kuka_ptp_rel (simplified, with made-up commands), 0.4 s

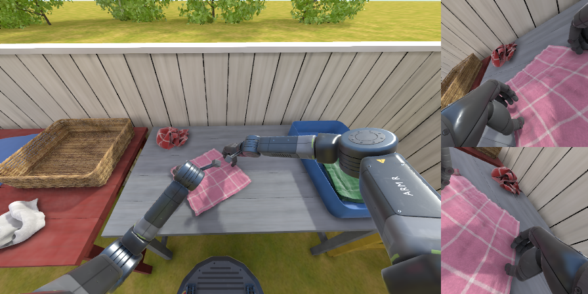R joints 86 24 -114 80 59 -29 44, 571 -47 796, 3 2 -100, 82 57 4, 35, tips 15 22 125, 21 72 126, 4 72 125, -12 73 121, -28 75 109. L joints 23 13 -37 113 -13 -105 60, 446 132 819, 2 2 -100, -88 -48 -3, 36, tips 15 -21 124, 21 -72 126, 4 -73 125, -13 -73 122, -28 -74 109. Torso joints 290. Base. Head 0 43. Camera 96 -1 1383, 70 0 -71, 0 -100 0

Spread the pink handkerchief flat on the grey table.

R: GRIP(36.8)
L: PTP_REL {A1 -3.83, A2 2.89, A3 1.09, A4 2.02, A5 -0.04, A6 2.17, A7 0.87}
